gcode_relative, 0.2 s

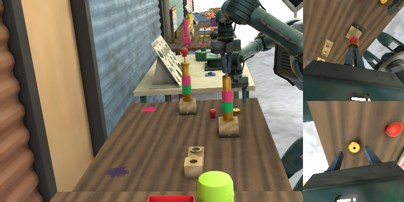R 305 -268 779, 0 1 -100, 97 24 0, 66. L 348 -26 992, 1 0 -100, -94 -34 -1, 7. Base. Camera 362 1486 1339, 19 -94 -29, -98 -17 -10

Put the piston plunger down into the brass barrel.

T2 G91 G1 X0.4 Y0.0 Z-6.8 A0.0 B0.0 C0.0 S0.4
